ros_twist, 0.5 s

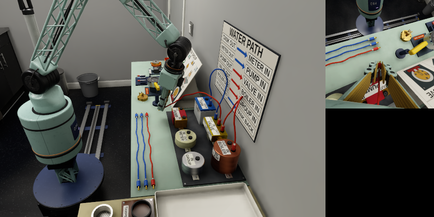R 667 -199 78, -19 24 -95, 49 87 12, 13. Camera 554 -1172 701, 10 83 -55, 99 -12 0

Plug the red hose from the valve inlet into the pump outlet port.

twist: {linear: {x: 0.028, y: -0.002, z: 0.053}, angular: {x: 0.08, y: -0.65, z: 0.12}}
gripper: {position: 0.000}
